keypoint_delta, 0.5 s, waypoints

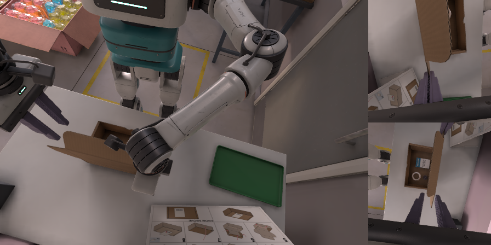R -253 436 162, 4 100 -8, -22 -7 -97, 30. L -23 563 81, 0 100 0, 22 0 97, 2. Base. Camera 1548, 11 91 40, 99 -12 0

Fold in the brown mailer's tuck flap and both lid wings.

R438570491500502511495500490 L500501499502500505500500497 B500500500
